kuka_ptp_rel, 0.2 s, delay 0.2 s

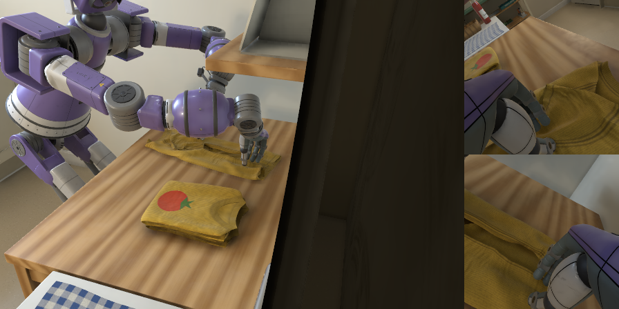R joints 107 12 -65 42 99 -79 -61, 626 -25 43, -11 1 -99, 6 100 0, 17, tips 15 31 124, 21 63 125, 4 63 125, -13 63 122. L joints 110 48 -87 111 106 -59 -36, 422 62 47, -11 1 -99, 6 100 0, 18, tips 15 -30 124, 21 -63 125, 4 -63 126, -13 -63 121. Torso joints 325. Base. Camera 940 -932 592, -32 81 -49, 92 39 3

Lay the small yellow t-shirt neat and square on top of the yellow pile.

R: PTP_REL {A1 0.71, A2 0.87, A3 -2.20, A4 0.90, A5 1.80, A6 1.60, A7 1.51}
R: GRIP(24.3)
R: SET_thumb({thumb_x 0.0, thumb_y -1.0, thumb_z 0.0})
L: PTP_REL {A1 0.20, A2 -0.02, A3 0.21, A4 -0.76, A5 0.08, A6 -0.03, A7 0.33}
L: GRIP(24.0)
L: SET_index({index_x 0.0, index_y -1.0, index_z 0.0})
L: SET_ring({ring_x 0.0, ring_y -1.0, ring_z 0.0})
